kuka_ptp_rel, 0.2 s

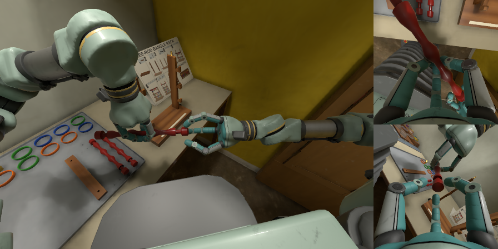R joints 81 69 -101 141 23 12 116, 340 -63 243, 16 99 -4, 95 -14 26, 40, tips 0 -28 146, 24 14 146, -24 14 146. L joints 98 24 -71 124 -120 131 46, 353 72 237, 0 0 -100, 99 -15 0, 3, tips 0 17 145, 5 -1 146, -7 -1 145. Torso joints 299. Base. Head -10 48. Camera 103 -15 552, 66 -12 -75, -17 -98 0

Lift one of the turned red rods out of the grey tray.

R: PTP_REL {A1 -0.53, A2 -0.38, A3 0.63, A4 0.08, A5 0.56, A6 -0.60, A7 -0.24}
R: GRIP(39.7)
L: PTP_REL {A1 -0.06, A2 0.13, A3 0.03, A4 0.18, A5 0.01, A6 -0.01, A7 0.05}
L: GRIP(0.0)
